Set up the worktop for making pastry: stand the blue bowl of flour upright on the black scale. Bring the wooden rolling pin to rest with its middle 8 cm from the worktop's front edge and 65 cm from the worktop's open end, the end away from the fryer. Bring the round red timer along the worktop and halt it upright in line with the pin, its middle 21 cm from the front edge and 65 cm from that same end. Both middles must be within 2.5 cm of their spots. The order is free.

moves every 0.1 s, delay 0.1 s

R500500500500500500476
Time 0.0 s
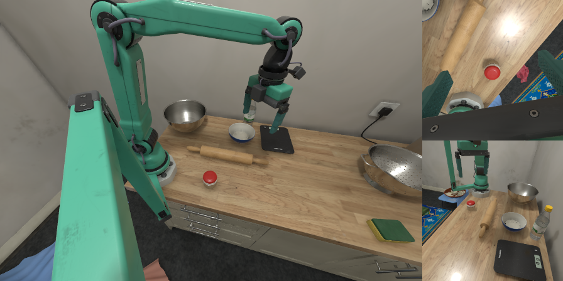C545 R535576341500600500552500414110

R498505502500501500500
R496512505500503500500
R491526511500508500500
R485540517500514500500
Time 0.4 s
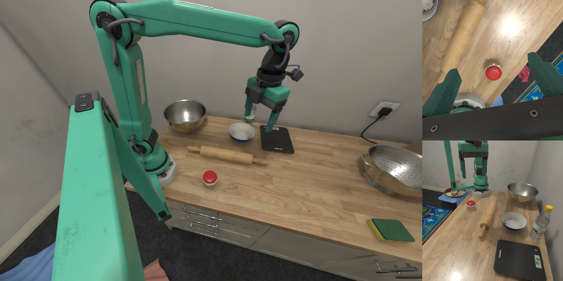C545 R535578342500600500550500413086

R480552522500520500500
R478560525500525500500
R477564527500528500500
R476565528500530500500
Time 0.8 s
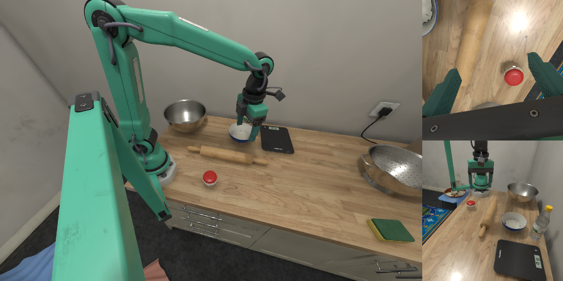C545 R527599351500600500523500403086

R476565528500530500500
R476564527500529500500
R479559523500525500500
R483553519500520500500
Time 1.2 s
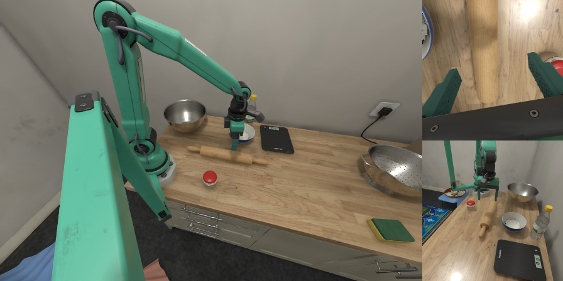C545 R520619359500600500493500400086

R488542513500514500500
R493531508500508500500
R497519503500504500500
R499510501
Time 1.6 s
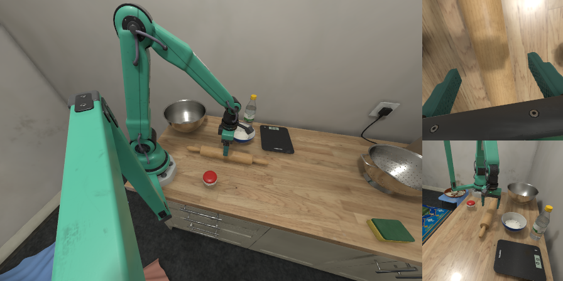C545 R516634364500600500476500403086

hold
hold
hold
R500506500
R500513500
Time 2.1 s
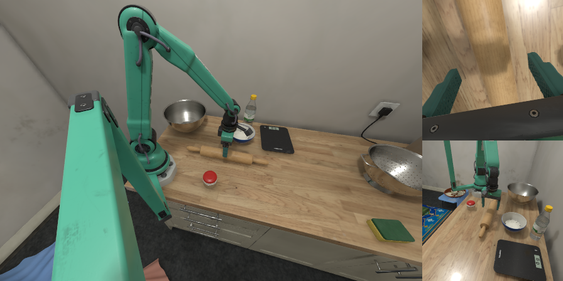C545 R516635364500600500476500403086

R499518500
R499519500
R500517501
R500515501
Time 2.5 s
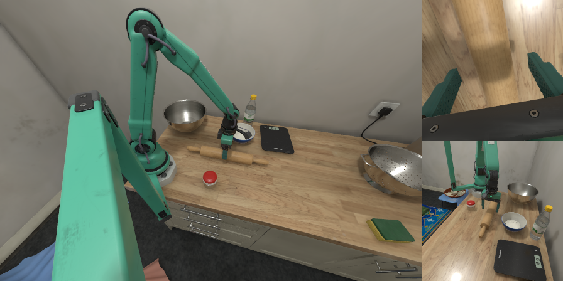C545 R516640364500600500476500403086

R500513500
R500513500
R500514500
R500515500
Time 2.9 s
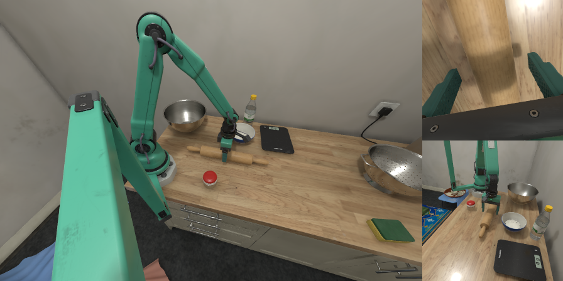C545 R516645364500600500476500403086

R500516500
R500516500
R499511500
hold
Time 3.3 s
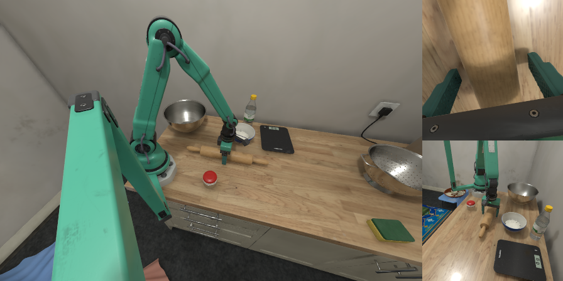C545 R516650364500600500476500403086

hold
hold
R500500500500500500460
R501500500500500500460
R501500500500500500460
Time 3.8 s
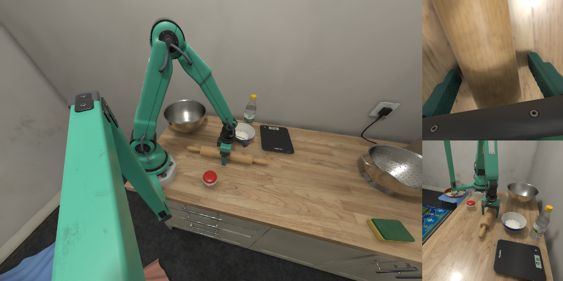C545 R516652364500600500476500403086

R500500500500500500460
R500500500500500500460
R500500500500500500490
R500500500500500500490
R500500500500500500490
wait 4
R501492500
R504484497
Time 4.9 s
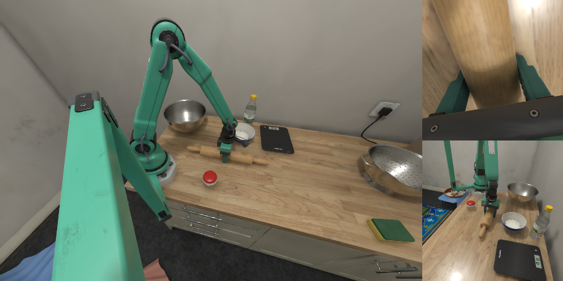C545 R516652364500600500476500403055

R517477489
R531475480
R544479471
R552487465
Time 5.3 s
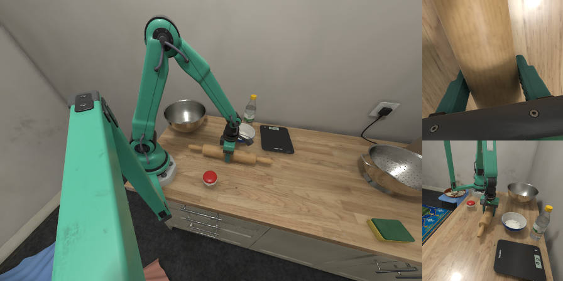C545 R522645360499600500476500403055

R555494462
R557498461
R557499460
R556499459
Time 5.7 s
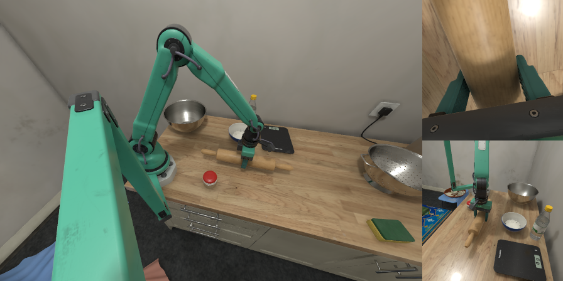C545 R539643349499600500476500403055

R551499454
R544499449
R533499443
R523500440
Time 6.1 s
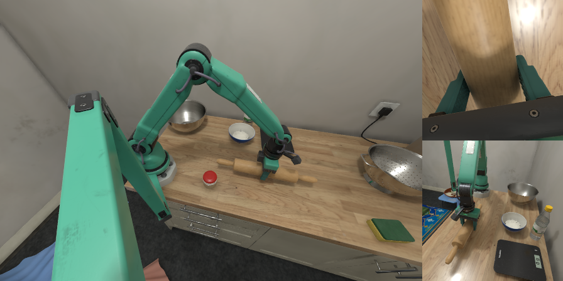C545 R556643333499600500476500403055

R514504443
R508508450500500499500
R505514462
R503518474
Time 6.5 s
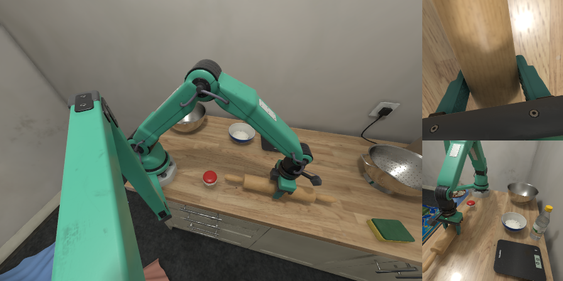C545 R563644314499600500476500403055

R502518486
R501515494
R500508498
hold
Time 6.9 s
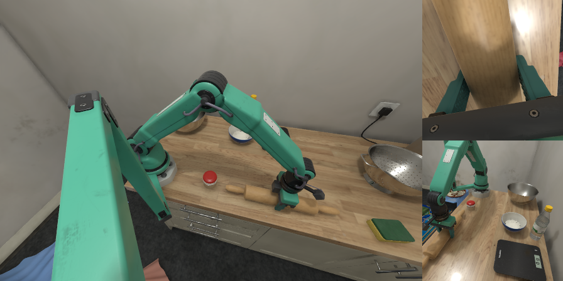C545 R563651307500600500476500403055

hold
R500501500500500500523
hold
hold
hold
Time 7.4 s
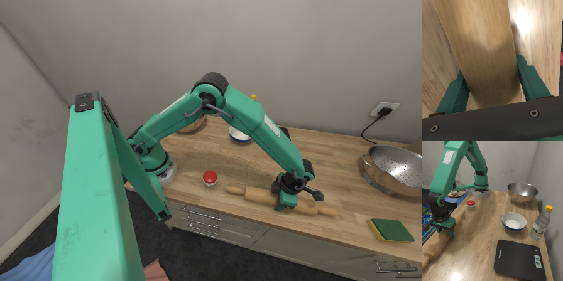C545 R563652307500600500476500403056

hold
hold
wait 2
R500492500
R500481500
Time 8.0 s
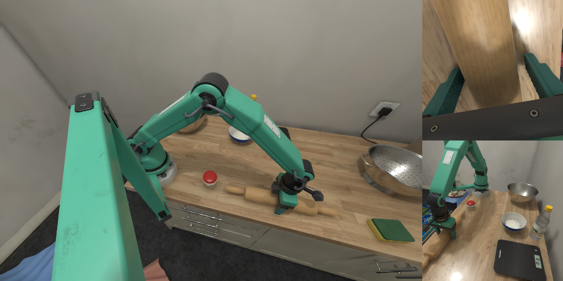C545 R563652307500600500476500403078

R498464501
R493453503500501500500
R477452508500507500500
R459460513500513500500
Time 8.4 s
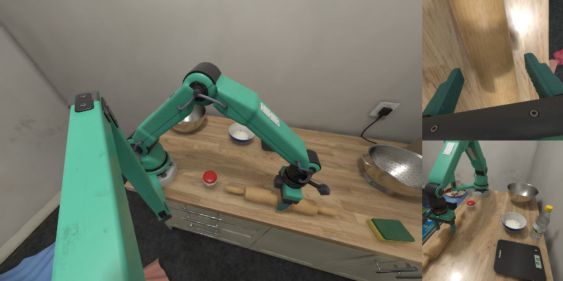C545 R562639307500600500475500403078

R443474518500518500500
R435486521500522500514
R431494523500524501500
R430497523500526501500
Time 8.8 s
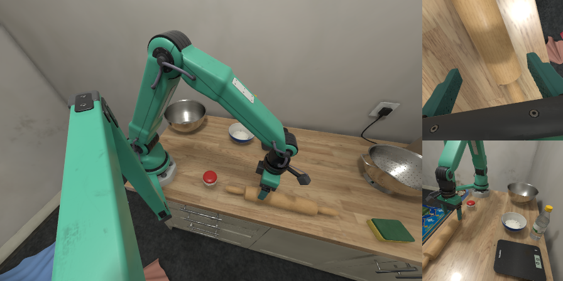C545 R543631313501600500455500411092

R430497523500526501500
R430497523500526500500
R431498523500525501500
R434499522500523501500
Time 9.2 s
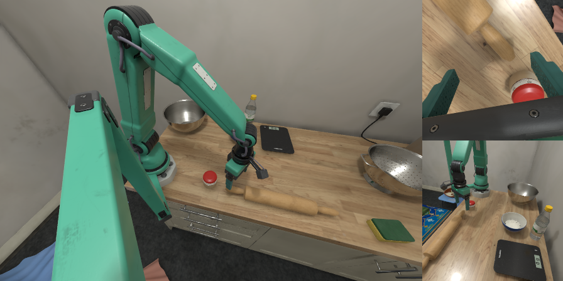C545 R519629321501600500430500429092

R442502519500519501500
R451506516500514501500
R466510511500509500500
R480512507500505500500
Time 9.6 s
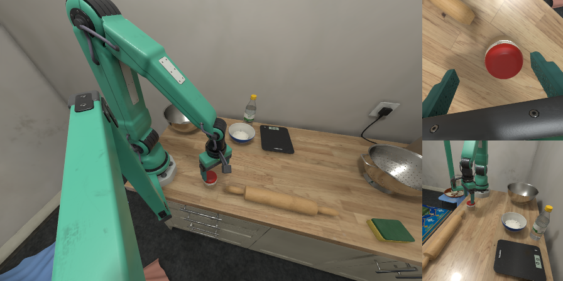C545 R500630328500600500416500446092

R491509503
R497505501500501501500
hold
hold
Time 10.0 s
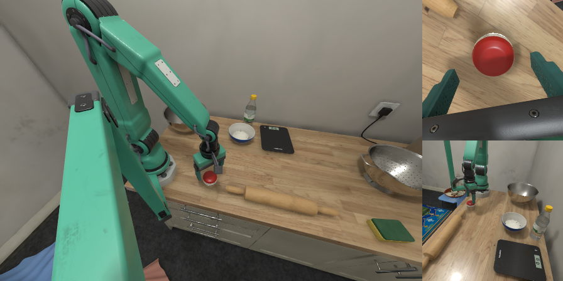C545 R496633329500600500414500448092

R500500500
hold
R500504500
R500510500
R500517500
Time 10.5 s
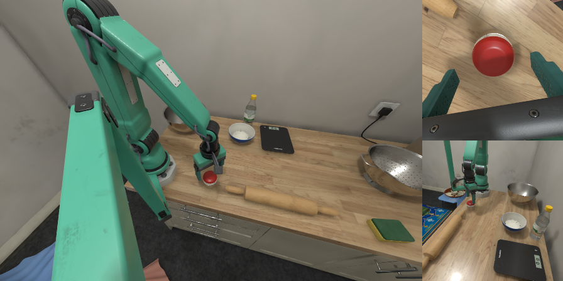C545 R496634329500600500414500448092

R499520500
R499519499
R499517499
R500515499
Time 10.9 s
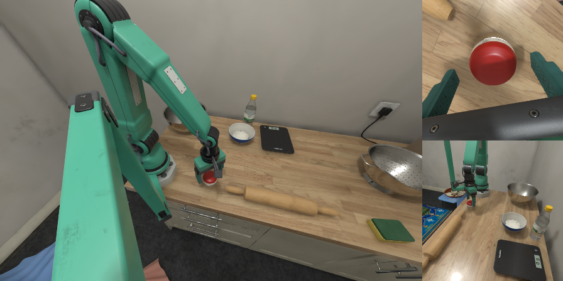C545 R496640329500600500414500448092

R500514500
R500514500
R499515500
R500516500
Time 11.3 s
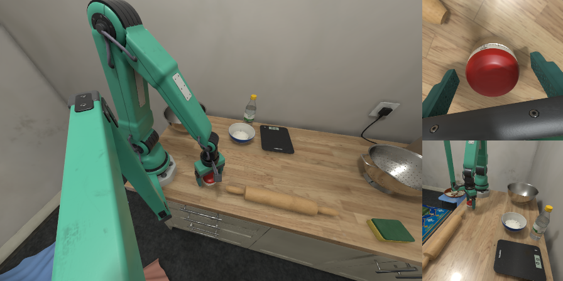C545 R496645329500600500414500448092

R499517500
R499514500
R499509499
hold
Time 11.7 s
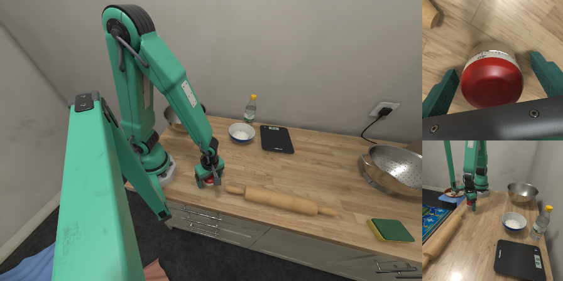C545 R496650329500600500414500448092

R500501500
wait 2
R500500500500500500460
R500500500500500500460
R500500500500500500460
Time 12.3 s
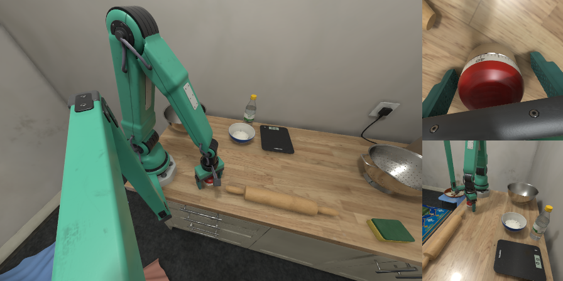C545 R496651329500600500414500448092

R500500500500500500460
R500500500500500500460
R500500500500500500490
R500500500500500500490
R500500500500500500490
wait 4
R506500502
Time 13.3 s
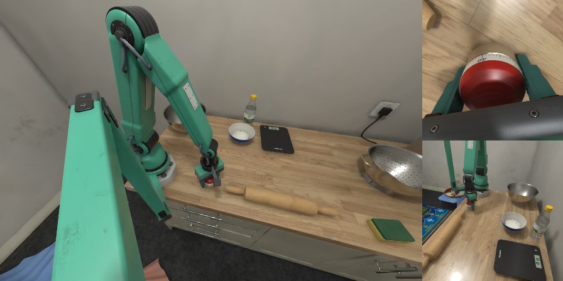C545 R496651329500600500414500448061

R513500505
R525500510
R535500514
R543500516
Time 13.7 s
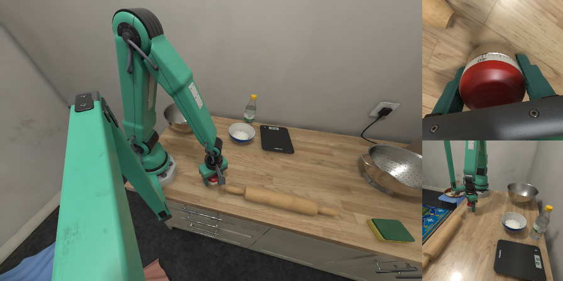C545 R503651331500600500414500449061

R548500516
R551500514
R553500512
R553500509
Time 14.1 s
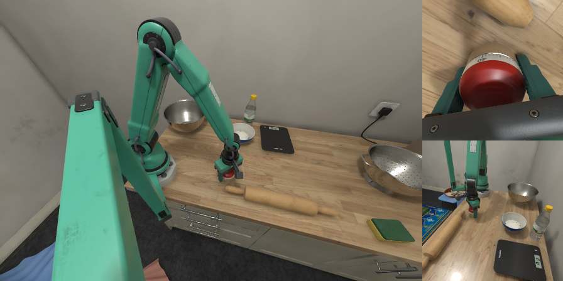C545 R520651336500600500414500449061

R554500507
R554500504
R554500502
R554500500
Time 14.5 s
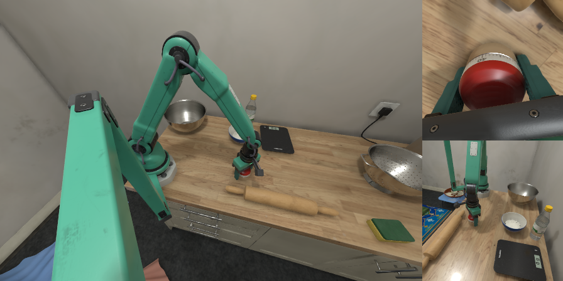C545 R538651338499600500414500448061

R554500500
R554500499
R553500499
R548500499
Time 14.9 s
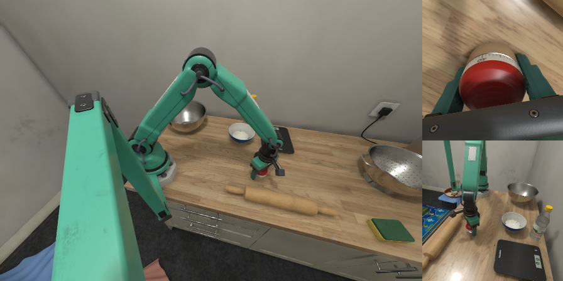C545 R555651338499600500414500448061

R542500499
R532500499
R523500499
hold
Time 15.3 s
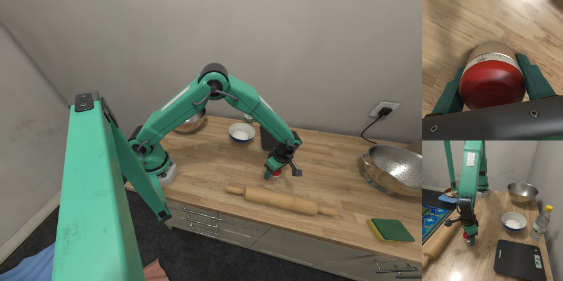C545 R569651338500600500414500448061

R505500500
hold
R501500500
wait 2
R500500500500500500523
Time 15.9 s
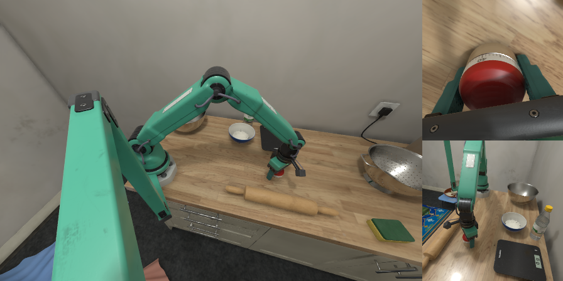C545 R571651338500600500414500449061

hold
hold
hold
hold
hold
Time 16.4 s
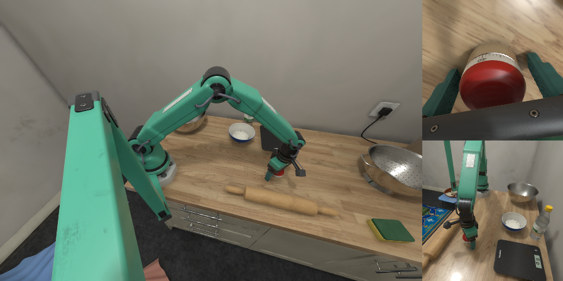C545 R571651338500600500414500449084

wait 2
R500492500
R500482500
R499465501
R496453504
R486450514500499498500
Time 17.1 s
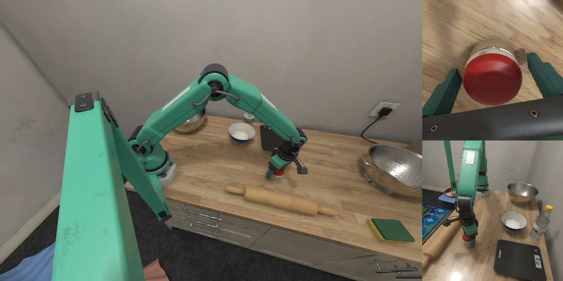C545 R571646338500600500414500449084

R474456526500497495500
R462470538500495493500
R455483544501494492460
R451492548501494491460
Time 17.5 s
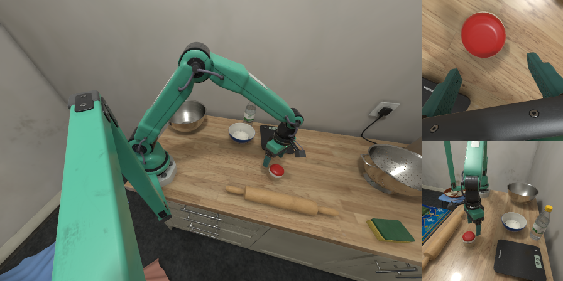C545 R563631345505600500416504446084

R450495550502494490460
R450495551503493490468
R451495551503493490500
R451496551504494491500
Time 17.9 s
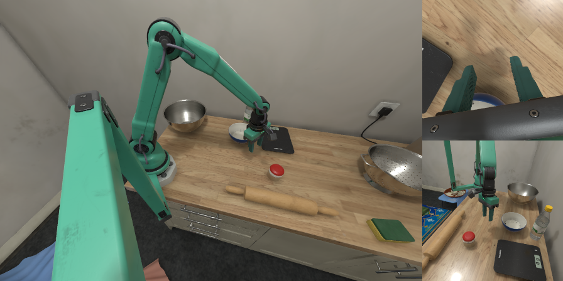C545 R547628362517599503421515440044

R453498550505494493500
R458501546505495495500
R466505539504496496500
R478509529503497498500
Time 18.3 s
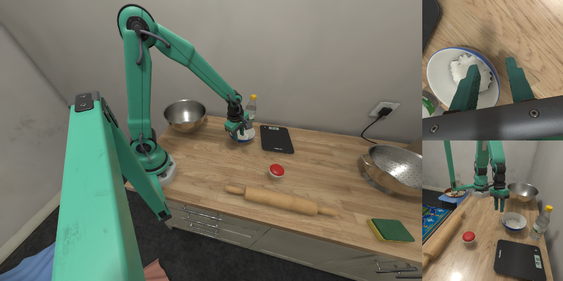C545 R531627378526596509428525436034

R488511519502498499500
R495509511
hold
hold
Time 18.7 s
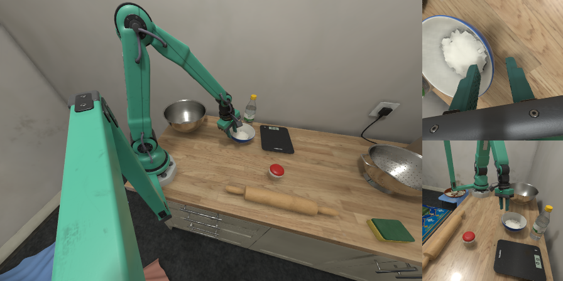C545 R525630386527595513430529434034

hold
hold
R502505501
R504510501
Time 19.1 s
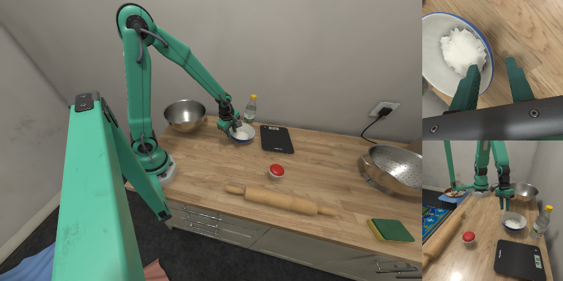C545 R525631386527595513430529434034

R506518502
R508523503
R508525503
R507522503
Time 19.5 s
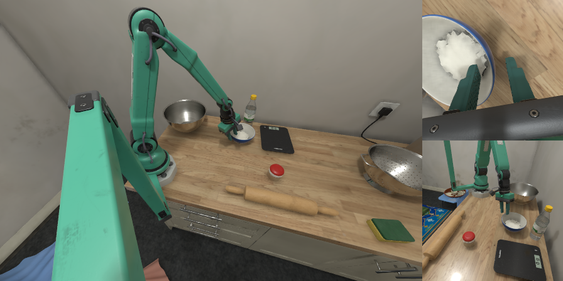C545 R527637387527595513430529434034

R506517502
R504512501500501500500
R503507501
R501504500
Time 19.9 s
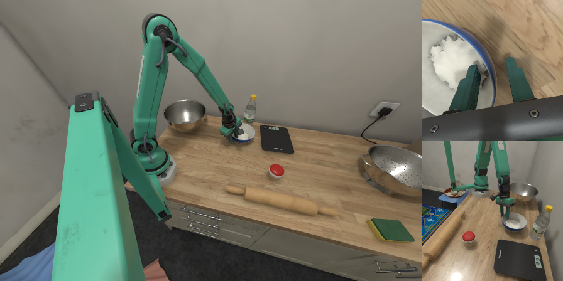C545 R529643388527595513430529435034

R500501500
hold
hold
R500500500500500499466
hold
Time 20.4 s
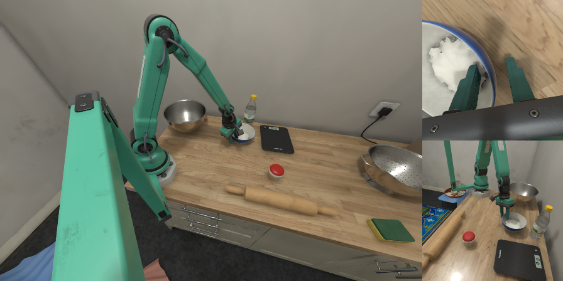C545 R529643388527595513430529435034

hold
R500500500500500500500
hold
hold
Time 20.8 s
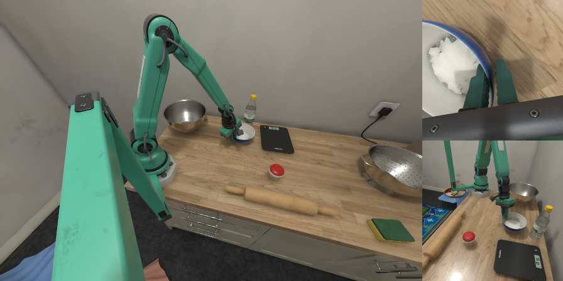C545 R529643388528595513430530435011

hold
hold
R501494500
R502488499
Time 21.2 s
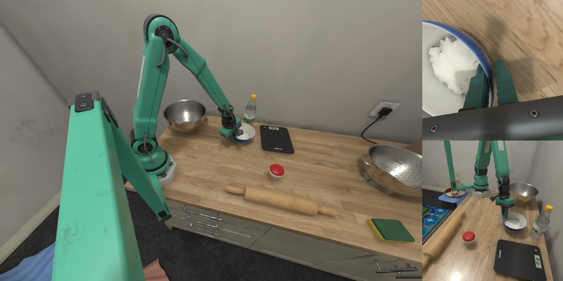C545 R529643388528595513430529435011

R510479497
R519473496500502499500
R533473492500503499500
R544478488500504499500
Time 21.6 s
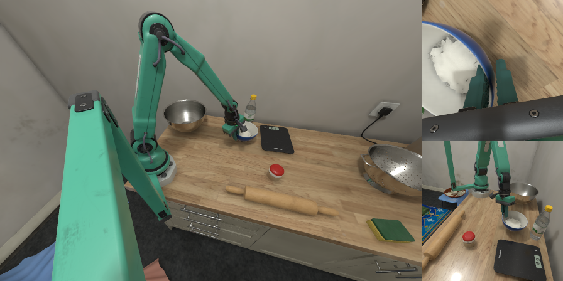C545 R533637387527596512429528436010

R552487486500505498500
R556493486500506498500
R558497488500506499500
R559498492500506499500
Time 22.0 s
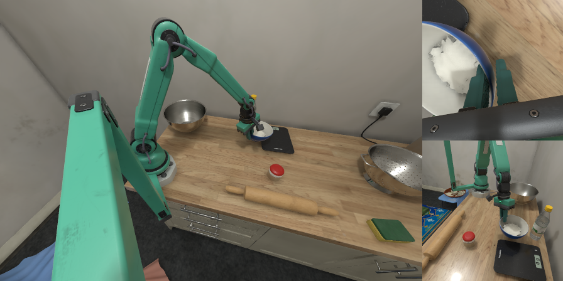C545 R551633382528596509425528440010

R557499499501505499500
R553499506501505498500
R544501511502504498500
R535503513
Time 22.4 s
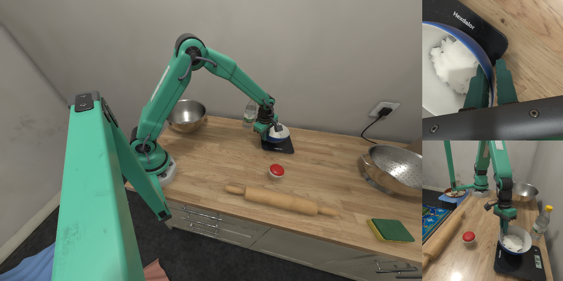C545 R570633381528596508421528445010

R523506511501502499500
R514507508
R507505504
hold
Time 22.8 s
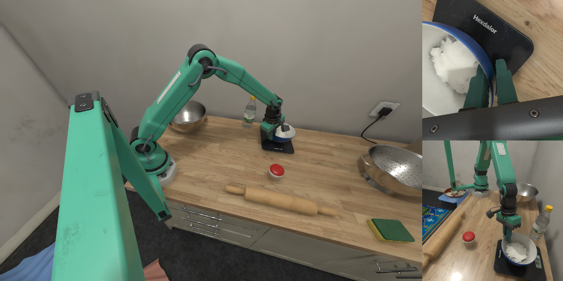C545 R578635384528596508420528447010

hold
hold
R499499501501500498500
hold
R500501501
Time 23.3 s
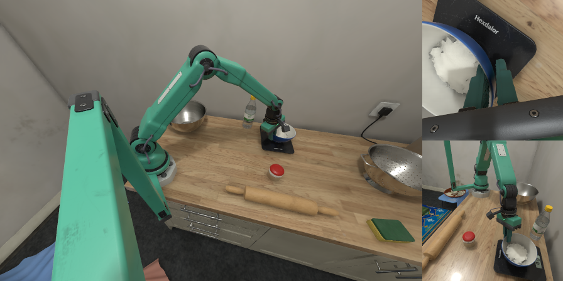C545 R578636384529595508420529447010

R500505502
R500508501
R500508501
R500506501
